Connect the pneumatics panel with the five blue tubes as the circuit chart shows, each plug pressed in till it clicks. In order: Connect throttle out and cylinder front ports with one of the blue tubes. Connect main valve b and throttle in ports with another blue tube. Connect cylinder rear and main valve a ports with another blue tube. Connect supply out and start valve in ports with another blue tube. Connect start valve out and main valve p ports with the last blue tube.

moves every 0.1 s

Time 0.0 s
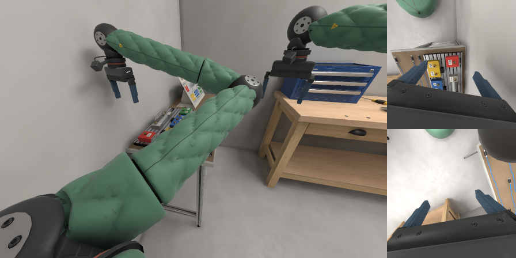C532 R580548367500600500413500549110e657508268 L426554384500600500413500549110e540537354

R499499499 L499499499
R499497499 L499497499
R499493499e499499504 L499493499e502500499
R500488499e500493504 L500488499e503495499
R500482499e500488505 L499483499e503490499
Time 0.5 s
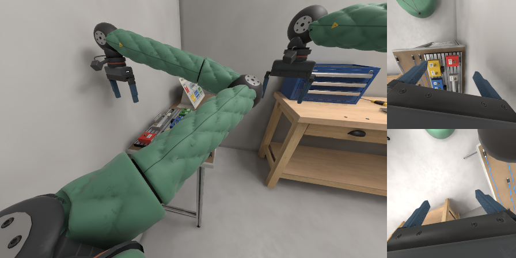C532 R580548367500600500413500549110e657509268 L426553384500600500413500549110e540537354

R499478498e499485505 L499479498e502486499
R499475498e498484505 L499475498e502484499
R499475499e498484505 L499475499e502485499
R499478500e499485505 L500478500e502486500
R500477500e499484505 L500477500e502485499
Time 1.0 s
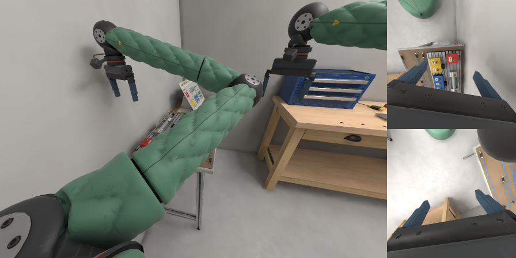C532 R580546367500600500413500549110e656508268 L426552384500600500413500549110e540536354

R500479499e499485505 L499479499e502486499
R499480498e499485505 L499480498e502487499
R499481498e500486505 L499482498e503488499
R499478499e500484505 L499479499e503486499
R499478499e499484505 L499478499e502485499
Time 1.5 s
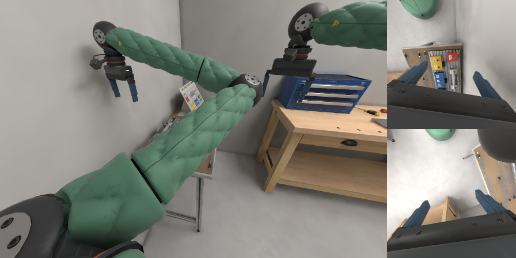C532 R580546367500600500413500549110e656508268 L426552384500600500413500549110e540536354

R499478499e499484505 L499478499e502486499
R500479499e499485505 L499478499e503487499
R500479499e499485505 L500479499e503487499
R499479499e499486505 L500480499e503487499
R499480499e499486505 L499481499e503488499
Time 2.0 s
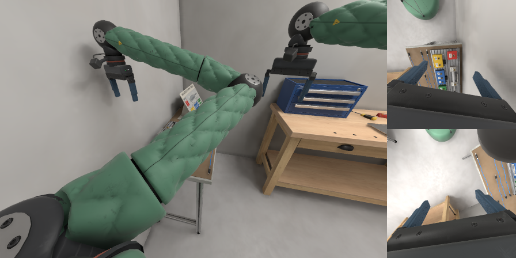C532 R580546367500600500413500549110e656508268 L426552384500600500413500549110e539536354

R499481499e499486505 L499481499e502488500
R499479498e500485505 L499479499e502486499
R499478498e499485505 L499478498e503485499
R500479499e499486505 L499479498e503487499
R500481499e499487506 L499480499e503489500
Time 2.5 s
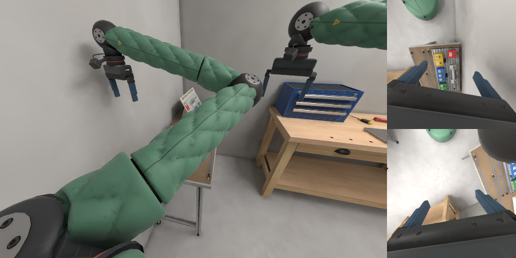C532 R580546367500600500413500549110e656508267 L425552383500600500413500549110e539535354

R499482499e500486506 L499481499e503488500
R499484499e500486505 L499485499e504489499
R499490498e500492505 L499491499e504496499
R499495498
hold
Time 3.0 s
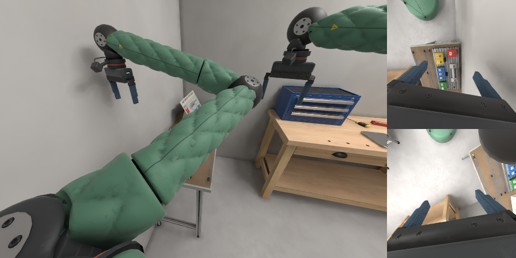C532 R580548366500600500413500549110e657508268 L425554384500600500413500549110e540537354

L500498499
hold
hold
R499497499
R499495499 L498495498
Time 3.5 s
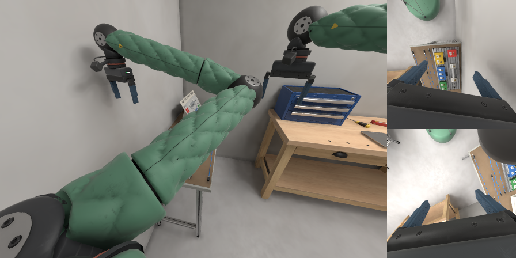C532 R580548367500600500413500549110e657508267 L425554383500600500413500549110e540537354

R499491499e499498505 L499491499e502498499
R499486499e499491505 L499486499e503493499
R499480498e499486505 L499481499e503488499
R499477498e499485505 L499477498e502486499
R499472499e498483506 L499472498e502483499
